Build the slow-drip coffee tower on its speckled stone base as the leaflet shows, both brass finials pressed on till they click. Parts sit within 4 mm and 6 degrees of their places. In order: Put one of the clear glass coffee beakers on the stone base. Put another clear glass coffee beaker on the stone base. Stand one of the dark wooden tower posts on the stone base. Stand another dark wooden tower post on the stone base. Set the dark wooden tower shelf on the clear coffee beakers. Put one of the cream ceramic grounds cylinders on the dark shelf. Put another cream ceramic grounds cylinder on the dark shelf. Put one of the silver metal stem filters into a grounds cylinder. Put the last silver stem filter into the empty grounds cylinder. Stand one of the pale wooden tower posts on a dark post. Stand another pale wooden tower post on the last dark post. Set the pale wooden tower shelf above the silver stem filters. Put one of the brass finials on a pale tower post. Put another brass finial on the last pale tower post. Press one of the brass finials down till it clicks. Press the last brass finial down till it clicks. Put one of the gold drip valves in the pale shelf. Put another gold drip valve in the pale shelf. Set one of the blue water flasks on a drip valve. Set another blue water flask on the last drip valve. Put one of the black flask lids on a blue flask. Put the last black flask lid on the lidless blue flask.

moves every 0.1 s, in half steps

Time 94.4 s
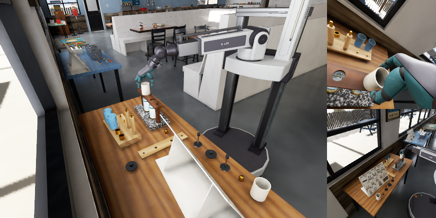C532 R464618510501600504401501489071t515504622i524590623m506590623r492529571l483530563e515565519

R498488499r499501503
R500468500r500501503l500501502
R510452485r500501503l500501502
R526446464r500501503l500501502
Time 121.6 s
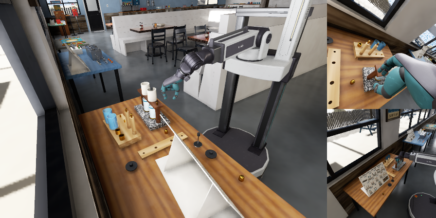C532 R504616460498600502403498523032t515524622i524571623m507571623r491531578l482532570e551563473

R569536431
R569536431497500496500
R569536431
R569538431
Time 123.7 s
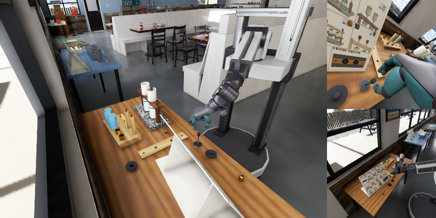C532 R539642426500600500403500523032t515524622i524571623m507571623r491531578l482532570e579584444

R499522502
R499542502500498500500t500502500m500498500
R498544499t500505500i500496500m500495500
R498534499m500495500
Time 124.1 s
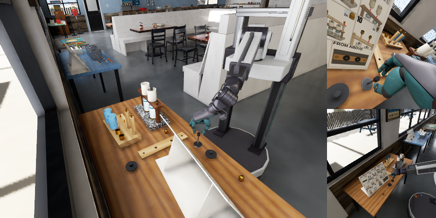C532 R539648426500600500403500522028t516526622i524570623m507569623r491531578l482532570e579590444

R499520502t499504500i500496500m500495500
Rt499504500i500496500m500495500
Rt500504500i500496500m500495500
R498500499t500504500i500496500m500495500
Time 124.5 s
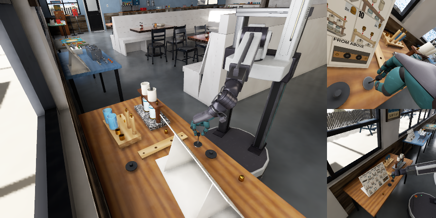C532 R539651426500600500403500522017t515531622i524565623m507563623r491531578l482532570e579592444

Rt500504500i500496500m500495500
Rt500504500i500496499m500495500
Rt500504500i500496499m500494500
Rt500499500m500500499
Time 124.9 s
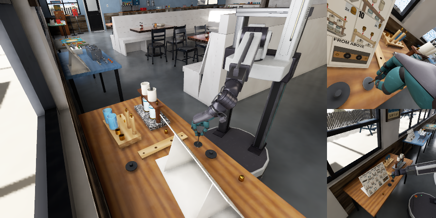C532 R539651426500600500403500522010t515534622i524560622m507558624r491531578l482532570e579592444

Rt500504499i499502501m499498499r500500499
Rt501509496i499500500m499496497r500499497l501500498
Rt501513495i499497499m499493497r500499496l501499496
Ri499495499m500493497r500499496l502499496
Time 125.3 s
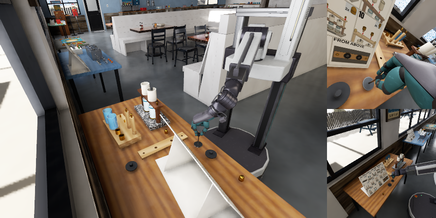C532 R539651426500600500403500522008t516536621i523561623m506558623r491531577l482532568e579592444

Rr500499496l502499496
Rr500499496l502500496
R498496499r500499496l501499496
R498482499r500499496l501499496
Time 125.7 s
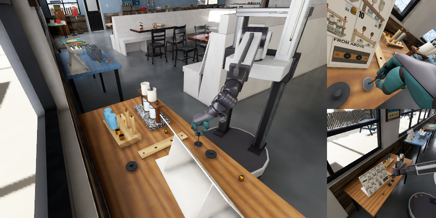C532 R539651426500600500403500522008t516536621i523561623m506558623r492530572l484531563e579592444

R497462501r500499496l500499496
R497432501
R497410501r500499496
R492398507
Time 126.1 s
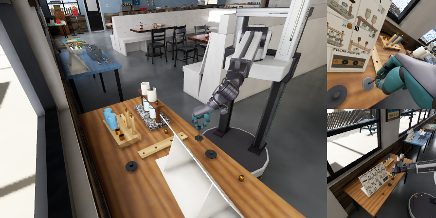C532 R539637426500600500403500522008t516536621i523561623m506558623r492528569l484530559e579581444

R482398518501500503500t500510497r500500496l500501499
R467408535
R453420551
R440436564t500510496r500500497l500501500
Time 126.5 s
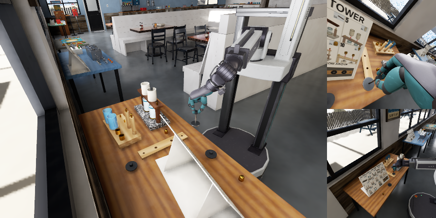C532 R533617433499600500403499522008t515536622i523561622m506558623r492528566l483531557e575564451

R432450571
R428458574
R429460577
R429460577
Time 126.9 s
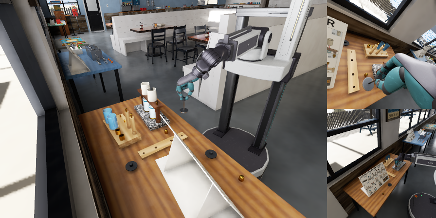C532 R519607449500600500402500522008t515536621i523561622m506558623r492528564l483531556e564556464

R430460575
R430460575
R430458575501502503500
R431458573
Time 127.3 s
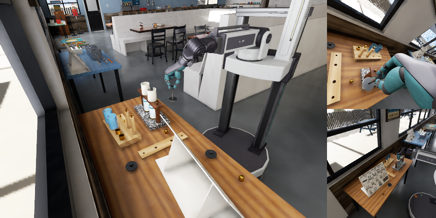C532 R506599463500600500402500522008t515536621i523561622m506558623r492528564l483531556e553549477

R431458573
R430460575
R430460575
R430460575501500503500
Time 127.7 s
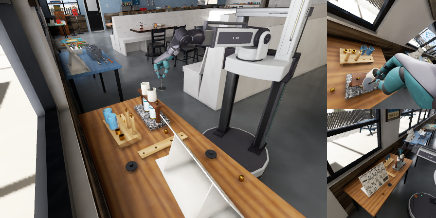C532 R490589482499600500403499523008t515536621i523561622m506558623r492528564l483531556e541542490

R431458573
R431460573
R431462573
R430474575
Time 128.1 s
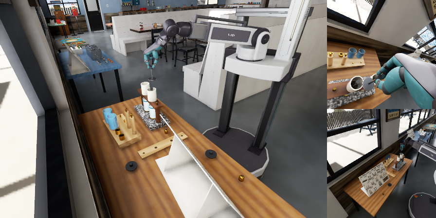C532 R476581498498600500403498522008t515536621i523561622m506558623r492528564l483531556e528535503

R432490571
R450526553
R469558532t499510497r500501498
R485562513
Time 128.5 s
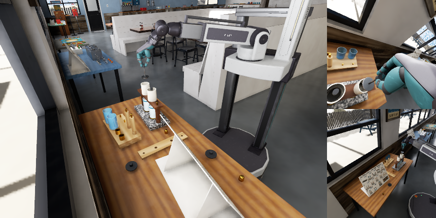C532 R465585510498600500403498522008t515536622i523560622m506558623r492528564l483531556e518538512

R495548502
R501526498
hold
hold
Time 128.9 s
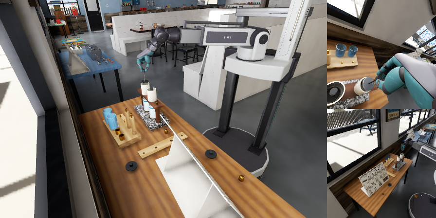C532 R464591511498600500403498523008t514536622i523560622m506558623r492529564l483531556e518544513

hold
hold
hold
R499500497
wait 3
R499502497
R497506496499500497500
R496508498
